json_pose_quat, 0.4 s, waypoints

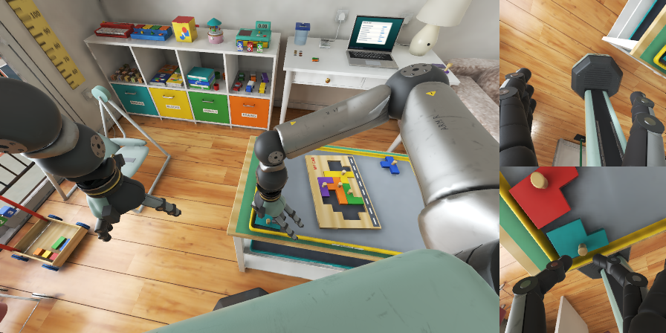R 382 -147 66, -4 -3 -100, -71 -70 5, 27, tips 0 -23 145, 23 102 129, 0 21 146, -23 102 129. L 373 174 256, 0 0 -100, 0 -100 0, 126, tips 0 76 145, 23 -74 147, 0 -74 147, -23 -74 147. Base. Camera 128 -18 695, 60 -15 -79, -25 -97 0
{"right": {"position": [0.382, -0.147, 0.066], "rotation": [0.022, 0.923, -0.385, -0.010], "gripper": 0.027, "thumb": [0.000, -0.023, 0.145], "index": [0.023, 0.102, 0.129], "middle": [0.000, 0.021, 0.146], "ring": [-0.023, 0.102, 0.129]}, "left": {"position": [0.373, 0.174, 0.256], "rotation": [0.000, -1.000, 0.000, 0.001], "gripper": 0.126, "thumb": [0.000, 0.076, 0.145], "index": [0.023, -0.074, 0.147], "middle": [0.000, -0.074, 0.147], "ring": [-0.023, -0.074, 0.147]}, "base": [0.000, 0.000, 0.000]}

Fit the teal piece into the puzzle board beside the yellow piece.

{"right": {"position": [0.382, -0.149, 0.054], "gripper": 0.023, "thumb": [0.000, -0.019, 0.145], "middle": [0.000, 0.018, 0.146], "ring": [-0.023, 0.102, 0.130]}, "left": {"rotation": [0.001, -1.000, 0.000, 0.001]}}
